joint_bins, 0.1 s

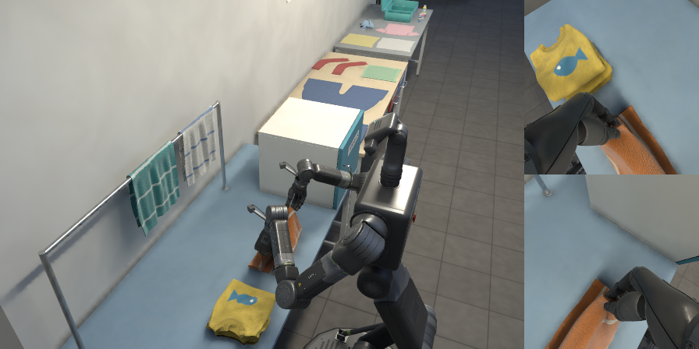R joints 21 36 -23 114 34 -103 122, 433 -234 149, 21 57 -79, 15 -82 -55, 0, tips 15 43 125, 22 54 127, 1 52 126, -12 47 122, -28 49 110. L joints 34 13 -48 106 23 -110 143, 430 29 148, 21 -57 -79, -14 -82 55, 0, tips 14 -39 126, 21 -54 127, 2 -50 126, -13 -47 122, -28 -50 110. Torso joints 392. Base. Camera -133 1226 1439, 35 -74 -58, -91 -42 -2

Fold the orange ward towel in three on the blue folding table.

135 126 125 121 129 128 126 0 128 128 128 128 128 128 128 128 128 128 128 128 128 128 128 136 128 127 119 134 131 127 0 128 128 128 128 128 128 128 128 128 128 128 128 128 128 128 128 128 128 128
